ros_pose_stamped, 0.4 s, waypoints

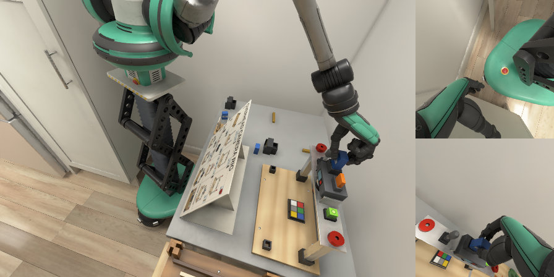R 54 -728 1103, -21 -11 -97, 33 -94 4, 15, tips 15 30 124, 24 59 126, 6 60 125, -10 43 55, -22 42 51. L 70 270 516, -64 5 -76, -74 23 64, 96, tips 15 12 123, 21 -106 124, 4 -106 125, -13 -107 122, -28 -104 102. Base. Camera -420 -652 1484, 54 44 -72, 65 -76 3
right_pose: {position: {x: 0.0543, y: -0.7285, z: 1.1034}, orientation: {x: 0.979, y: 0.164, z: -0.114, w: 0.039}}
right_gripper: {position: 0.0147}
right_thumb: {thumb_x: 0.0145, thumb_y: 0.0299, thumb_z: 0.1244}
right_index: {index_x: 0.0237, index_y: 0.0586, index_z: 0.1258}
right_middle: {middle_x: 0.0057, middle_y: 0.0604, middle_z: 0.1248}
right_ring: {ring_x: -0.0102, ring_y: 0.0434, ring_z: 0.0555}
right_little: {little_x: -0.0220, little_y: 0.0420, little_z: 0.0506}
left_pose: {position: {x: 0.0699, y: 0.2705, z: 0.5161}, orientation: {x: 0.577, y: -0.741, z: -0.233, w: 0.253}}
left_gripper: {position: 0.0960}
left_thumb: {thumb_x: 0.0151, thumb_y: 0.0121, thumb_z: 0.1231}
left_index: {index_x: 0.0211, index_y: -0.1057, index_z: 0.1242}
left_middle: {middle_x: 0.0040, middle_y: -0.1062, middle_z: 0.1253}
left_ring: {ring_x: -0.0125, ring_y: -0.1069, ring_z: 0.1216}
left_little: {little_x: -0.0282, little_y: -0.1044, little_z: 0.1022}
base: {forward: 0.0000, left: 0.0000, turn_left: 0.000}

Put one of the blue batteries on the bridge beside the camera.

right_pose: {position: {x: 0.0544, y: -0.7288, z: 1.0978}, orientation: {x: 0.979, y: 0.164, z: -0.114, w: 0.039}}
right_gripper: {position: 0.0006}
right_thumb: {thumb_x: 0.0167, thumb_y: 0.0501, thumb_z: 0.1177}
right_index: {index_x: 0.0211, index_y: 0.0456, index_z: 0.1208}
right_middle: {middle_x: 0.0054, middle_y: 0.0516, middle_z: 0.1211}
right_ring: {ring_x: -0.0104, ring_y: 0.0437, ring_z: 0.0553}
right_little: {little_x: -0.0216, little_y: 0.0419, little_z: 0.0506}
left_pose: {position: {x: 0.0700, y: 0.2706, z: 0.5160}, orientation: {x: 0.577, y: -0.741, z: -0.233, w: 0.253}}
left_thumb: {thumb_x: 0.0150, thumb_y: 0.0120, thumb_z: 0.1231}
left_index: {index_x: 0.0211, index_y: -0.1056, index_z: 0.1242}
left_middle: {middle_x: 0.0039, middle_y: -0.1062, middle_z: 0.1253}
